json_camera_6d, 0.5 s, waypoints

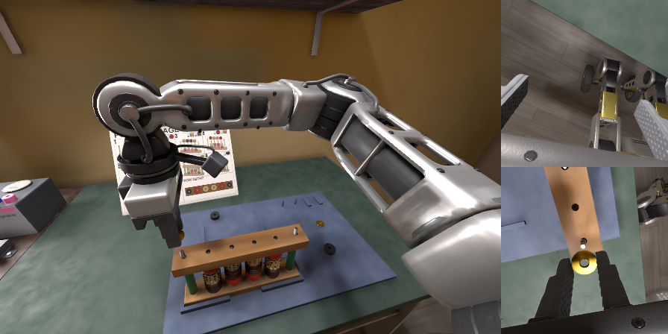R -129 110 309, 1 86 51, 23 50 -84, 25. L -366 175 97, 0 86 51, 88 -24 41, 110. Base. Camera 1216, 0 -86 -51
{"right": {"position": [-0.129, 0.110, 0.309], "rotation": [0.973, -0.123, 0.197, 0.232, 0.496, -0.837], "gripper": 0.025}, "left": {"position": [-0.366, 0.175, 0.097], "rotation": [-0.479, -0.447, 0.756, 0.878, -0.244, 0.412], "gripper": 0.110}, "base": [0.000, 0.000, 0.000]}

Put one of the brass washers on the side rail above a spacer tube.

{"right": {"position": [-0.128, 0.136, 0.326], "rotation": [0.972, -0.124, 0.198, 0.233, 0.497, -0.836], "gripper": 0.019}, "left": {"position": [-0.366, 0.175, 0.097], "rotation": [-0.479, -0.447, 0.756, 0.878, -0.244, 0.412], "gripper": 0.110}, "base": [0.000, 0.000, 0.000]}
